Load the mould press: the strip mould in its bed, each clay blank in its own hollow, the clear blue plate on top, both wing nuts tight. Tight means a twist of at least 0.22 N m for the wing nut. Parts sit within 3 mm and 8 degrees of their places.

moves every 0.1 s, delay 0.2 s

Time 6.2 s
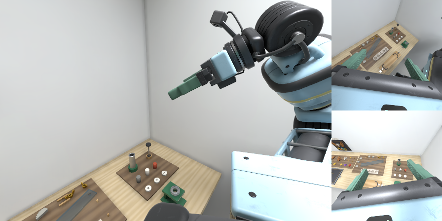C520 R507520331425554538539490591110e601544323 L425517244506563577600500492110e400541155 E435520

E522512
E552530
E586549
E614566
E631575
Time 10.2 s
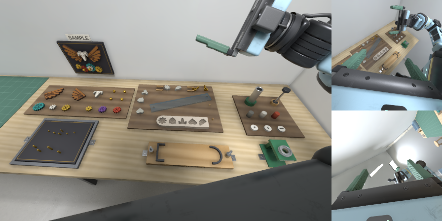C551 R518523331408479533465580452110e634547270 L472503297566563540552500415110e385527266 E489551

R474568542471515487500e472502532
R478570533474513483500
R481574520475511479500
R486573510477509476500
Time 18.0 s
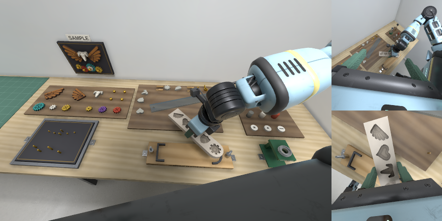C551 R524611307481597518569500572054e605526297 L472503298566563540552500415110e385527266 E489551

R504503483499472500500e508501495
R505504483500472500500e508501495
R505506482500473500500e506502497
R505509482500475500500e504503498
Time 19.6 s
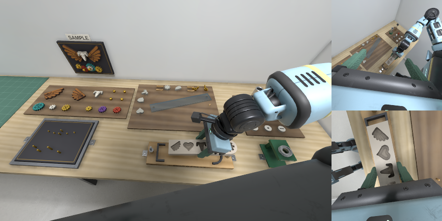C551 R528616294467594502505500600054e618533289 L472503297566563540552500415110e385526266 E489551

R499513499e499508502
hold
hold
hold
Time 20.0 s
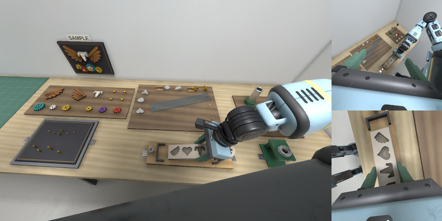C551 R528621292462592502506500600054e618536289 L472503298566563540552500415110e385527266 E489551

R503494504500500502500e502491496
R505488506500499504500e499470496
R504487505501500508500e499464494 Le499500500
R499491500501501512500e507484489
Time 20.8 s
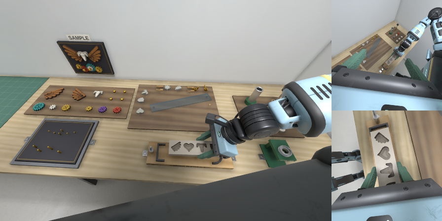C551 R528617294449586504506499600054e620527285 L472503298566563540552500415110e385527266 E489551

hold
R497498500
R493496500
R488497500500500501500
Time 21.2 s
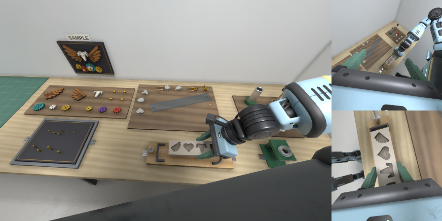C551 R528617294449586504506499600054e620527285 L472503298566563540552500415110e385527266 E489551

R484499500
R484504499500500503500
R486507499500500505500
R490510499500501505500
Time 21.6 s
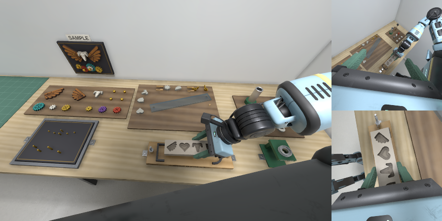C551 R522616294448585504506499600054e616529289 L472503298566564540552500415110e385527266 E489551

R493511500500500504500
R496509500
R498506500500500501500
hold
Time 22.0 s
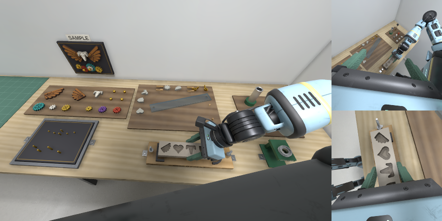C551 R518621293442582504506500600054e615535291 L472503298566564540552500415110e385527266 E489551

hold
hold
R501504500
R501507500
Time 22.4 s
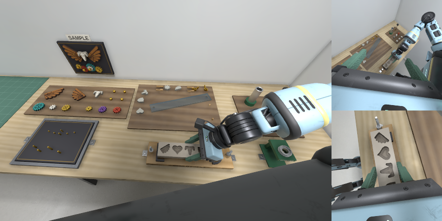C551 R518622293442581504506500600054e615536291 L472503298566563540552500415110e385527266 E489551

R500506500500500499500
R500503500
R500503500
R500505499
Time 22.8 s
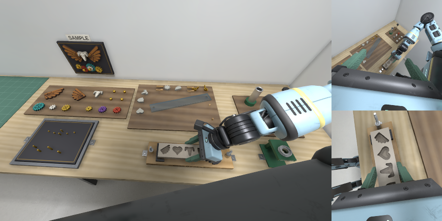C551 R518625294443582504506500600054e615538292 L472503298566564540552500415110e385527266 E489551

R500506499
R500506500
R500504501
hold
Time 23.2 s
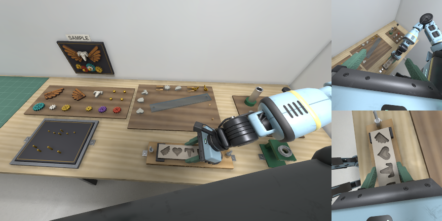C551 R518627293443582504506500600054e614539292 L472503298566563540552500415110e385527266 E489551

hold
R500501500500500500513
hold
R500501500501500500500
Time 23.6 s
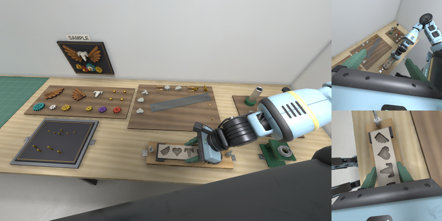C551 R518627293443582503506500600061e614540292 L472503298566563540552500415110e385527266 E489551

hold
hold
hold
hold
hold
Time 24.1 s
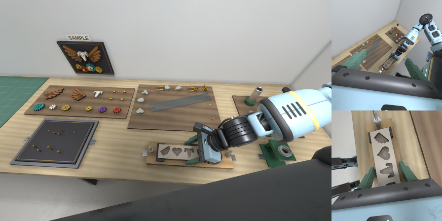C551 R518627294443582504506499600067e614540292 L472503298566563540552500415110e385527266 E489551

R500490500
R498478502500501500500
R490472514500506500500
R481475526500511499500
R473484537500516499500
R468493543500520499480
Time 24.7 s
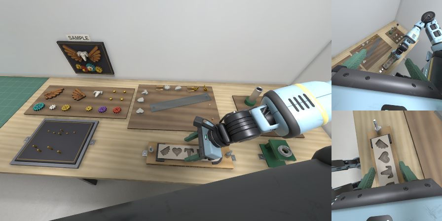C551 R515618298443582507512500599067e612534294 L472503298566563540552500415110e385527266 E489551

R466498545499523499500
R466499545500525499500
R468500544500526499500
R468500545499527499500
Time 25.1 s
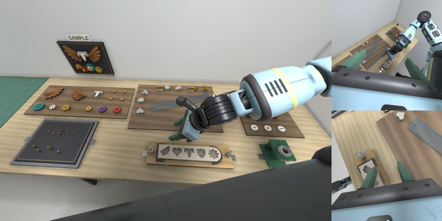C551 R502615316450583523541500591047e597537303 L472503298566564540552500415110e385527266 E489551

R468500546499527499500
R469500545500527499500
R469500544499527499500
R469500543499526499500
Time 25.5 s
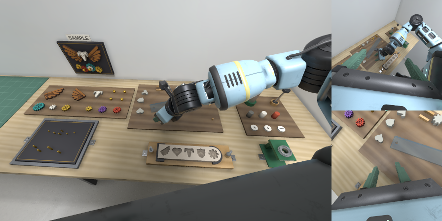C551 R490615333461585537570500572047e582540308 L472503298566564540552500415110e385527266 E489551

R469501543499524499500
R470502543500522499500e444509496
R473506538500519500500e446511493
R477509533500515500500
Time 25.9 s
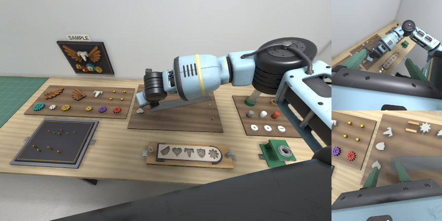C551 R475616354481586547593500537047e553545310 L472503298566564540552500415110e385526266 E489551

R482515527500512499500
R488518519500508499500
R494518510500504500500
R498510505
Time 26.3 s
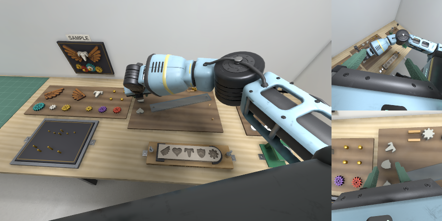C551 R465620367492587549599500516047e534552305 L472503298566564540552500415110e385527266 E489551

hold
R500500500
hold
R501503501
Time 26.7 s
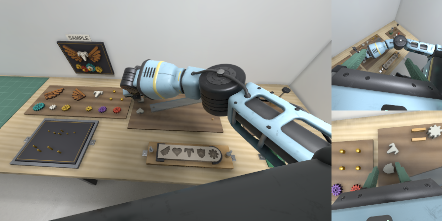C551 R464624369493587549599500513047e531555304 L472503298566564540552500415110e385527266 E489551

R501507502
R501510502
R501511501
R501509500
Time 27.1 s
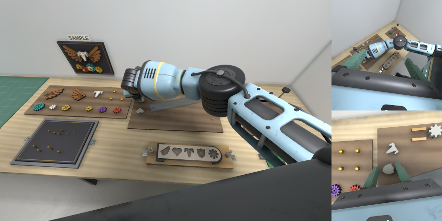C551 R464626369493587549599500514047e531556304 L472503298566563540552500415110e385527266 E489551

R500505500
R500501500
hold
R500500500500500500486
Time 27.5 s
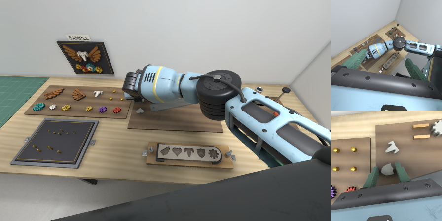C551 R464629369493587549599500514047e530558303 L472503298566563540552500415110e385527266 E489551

R500500500
hold
hold
hold
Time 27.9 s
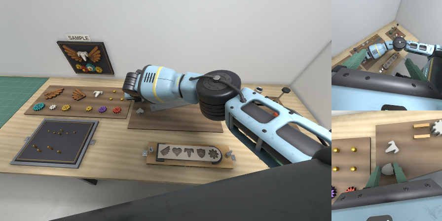C551 R464629369493587549599500514036e530558303 L472503298566563540552500415110e385527266 E489551

R500500500500500500497
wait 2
R500488500500499500500
R502476498500498500500
R508469491500494500500
R515469482500490500500e541470515
R523475475500486500500e550470514
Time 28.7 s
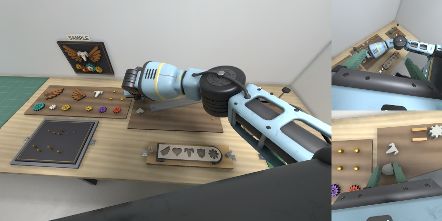C551 R465623368492587549599500516036e537552306 L472503298566563540552500415110e385527266 E489551

R529486468500484500500
R533495462500483500500
R534498460499481500500
R535500460499480500500
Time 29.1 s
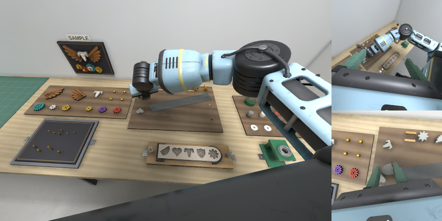C551 R475613356482586547593500536036e559542311 L472503298566563540552500415110e385527266 E489551

R535501460500479500500
R535502459500478499500
R535501459499477499500e549491487
R536501459499478500500e547491484
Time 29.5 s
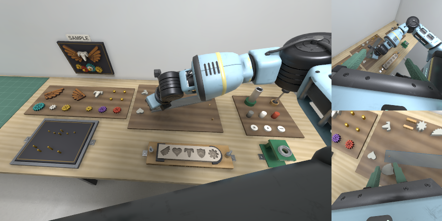C551 R488613341470586541581500559036e577540309 L472503298566563540552500415110e385527266 E489551

R536501458499478500500
R536502458500478500500
R536501459500479500500
R536501459499480499500
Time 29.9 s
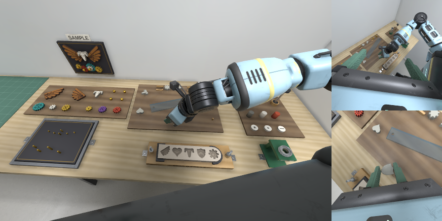C551 R506613321457586528554500584036e603536300 L472502297566563540552500415110e385526266 E489551

R536501458499481499500
R535505459500483500500
R533509462500485500500
R526514471499489500500
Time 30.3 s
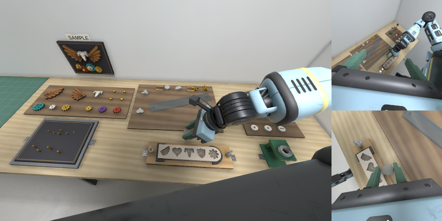C551 R521613303452586515528499596036e620536286 L472502297566563540552500415110e385526266 E489551

R515518483499494500500e511506488
R507515492
hold
hold
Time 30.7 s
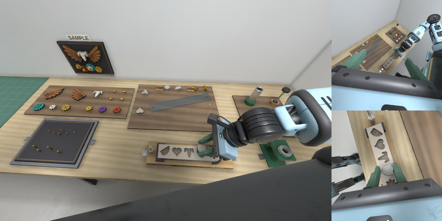C551 R530618293449586508515500599036e627539280 L472503297566563540552500415110e385527266 E489551

hold
R500503501
R499505501499500499500
R499505500
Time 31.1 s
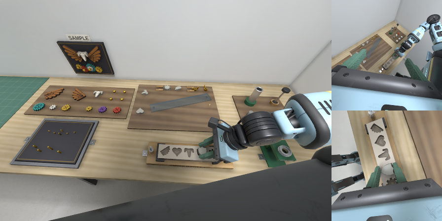C551 R530620293450586508515500599036e627539279 L472503298566563540552500415110e385527266 E489551

R500503500
R501503500
R500503500
R500504500
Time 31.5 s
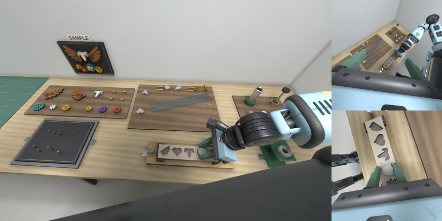C551 R530622293450587507515501599036e626540281 L472503298566563540552500415110e385527266 E489551

R500504500
R500503500
hold
hold
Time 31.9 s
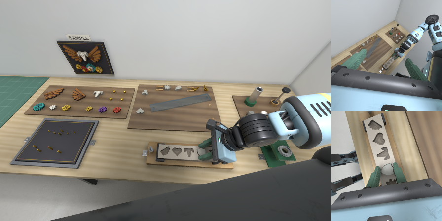C551 R530624293450586507515501599036e626540281 L472503298566563540552500415110e385527266 E489551

R500501500500500500506
hold
hold
hold
hold
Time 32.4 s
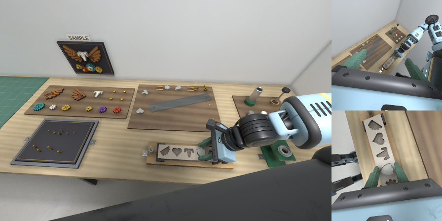C551 R530624293450586507515500599042e626540281 L472503298566563540552500415110e385527266 E489551

hold
R499489501
R496479504500502500500
R484477518501508502500
R472482532501514504500
R465489542502517506500
R463495545503520506505
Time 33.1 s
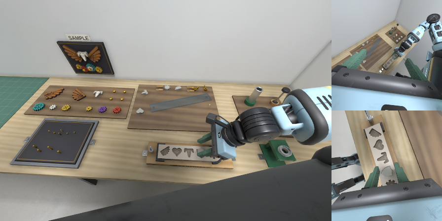C551 R526616298449585512523500597042e622538285 L472503298566563540552500415110e385527266 E489551

R463498545503522507500
R463499544504524507500
R464499543505526507500
R463499541506527507500
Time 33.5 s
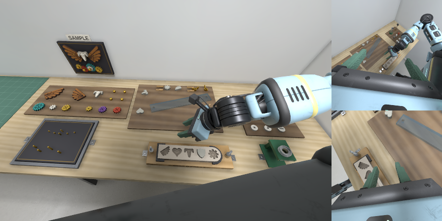C551 R512614315448581527547500588047e612541294 L472503298566564540552500415110e385527266 E489551

R464499536507527506500
R465500531508527505500
R467499526508527505500
R466499523509527504500
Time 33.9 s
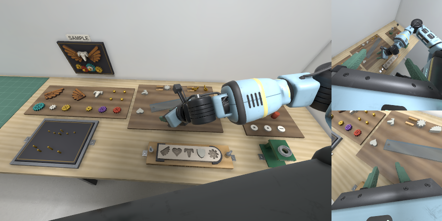C551 R495614334458573555580500560047e589555305 L472503298566564540552500415110e385527266 E489551

R465500520509527503500e432518507
R463502518509527502500e427516501
R463508517508526501500
R465515515508523501500
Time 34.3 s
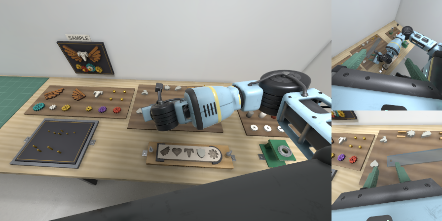C551 R480614343481563575597500525047e561563308 L472503298566564540552500415110e385527266 E489551

R476522510506516500500
R487523506504509499500
R496515504502504499500
R499507501
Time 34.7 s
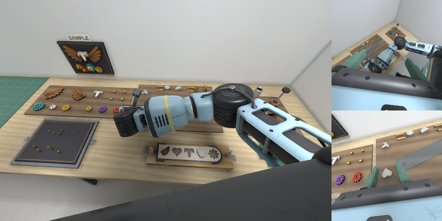C551 R467621349503556583600500496047e539571302 L472503298566564540552500415110e385527266 E489551

hold
hold
R500505501
R500510501499500501500
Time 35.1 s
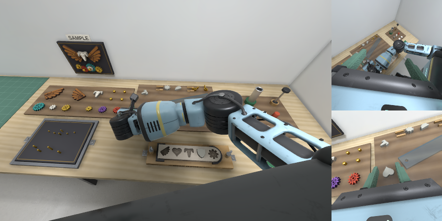C551 R466624350505555583600500494047e537572302 L472503298566563540552500415110e385527266 E489551

R500512501
R500511500
R500507500
hold
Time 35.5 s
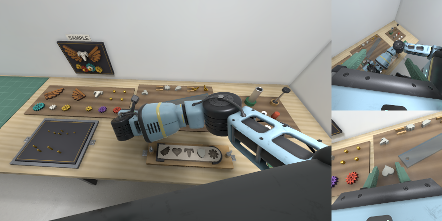C551 R466627350505556583600501494047e537573301 L472503298566563540552500415110e385527266 E489551

hold
R500500500500500500486
hold
hold
hold
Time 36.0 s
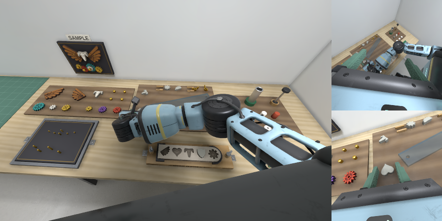C551 R466629350505556583600501494046e537574300 L472503298566563540552500415110e385527266 E489551

hold
R500500500500500500497
R500500500500500500497
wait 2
R500489500500497500500
R501478500500494500500
R503472498500486500500
R506473493500478500500
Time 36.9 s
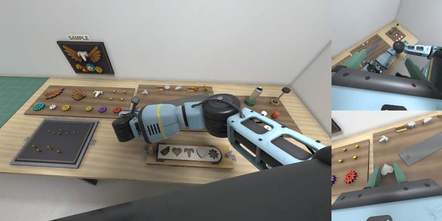C551 R466627350503556583600501495036e538573301 L472503298566563540552500415110e385527266 E489551

R509477488500473500500e549476515
R512483484500472500500e551477511
R513490482500472500500
R513495481500472500500
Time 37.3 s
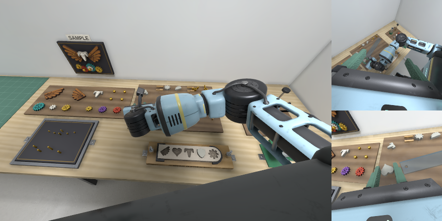C551 R469615346475555580596501529036e559562308 L472503298566563540552500415110e385527266 E489551

R513496482500472500500
R513498482500472499500
R512500482500473499500
R512501482500472500500
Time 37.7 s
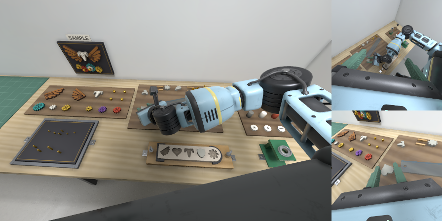C551 R475612338446555563576500565036e580556308 L472503298566563540552500415110e385527266 E489551

R512501483499472500500
R512501483499472500500
R512500483500473500500
R512500483500473500500
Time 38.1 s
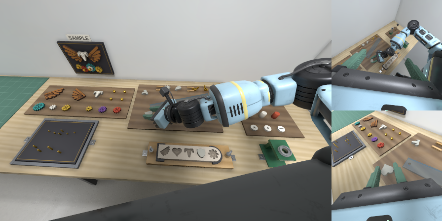C551 R480612330425555536543500590036e592547305 L472503298566563540552500415110e385527266 E489551

R512500483500472500500
R512500483500472500500
R512500483499472500500
R513500482499472499500
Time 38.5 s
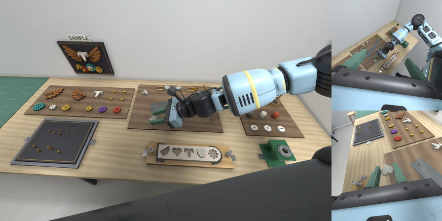C551 R486612323416555503504500600036e592536305 L472503298566563540552500415110e385527266 E489551

R513500481500472499500e490495503
R513500481500472500500e492503503
R514501481499472500500e494511503
R514500481499472500500e494514503
